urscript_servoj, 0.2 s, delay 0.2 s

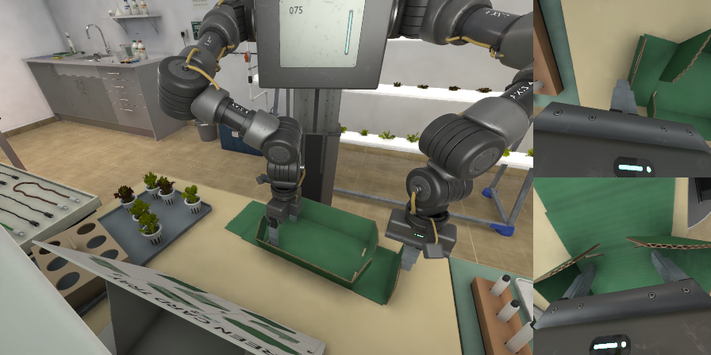R joints 76 4 -115 94 -65 -16 109, 417 -52 15, 0 0 -100, -94 34 0, 98. L joints 83 27 -114 90 -64 -6 -48, 520 231 62, 0 1 -100, -35 -94 -1, 0. Torso joints 822. Base. Camera 926 27 533, -81 -20 -55, -21 98 -4
servoj([1.3201, 0.0767, -2.0102, 1.6375, -1.1321, -0.2760, 1.9048]) # right
rq_move(28) # right
servoj([1.4504, 0.4744, -1.9815, 1.5668, -1.1106, -0.1107, -0.8331]) # left
rq_move(255) # left
set_torso([0.822])
set_base([0.000, 0.000, 0.0000])

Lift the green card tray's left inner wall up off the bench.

servoj([1.3072, 0.0742, -2.0189, 1.6187, -1.1190, -0.2805, 1.8876]) # right
rq_move(27) # right
servoj([1.4526, 0.4682, -1.9915, 1.5606, -1.0991, -0.1020, -0.8331]) # left
set_torso([0.821])
set_base([0.000, 0.000, 0.0004])
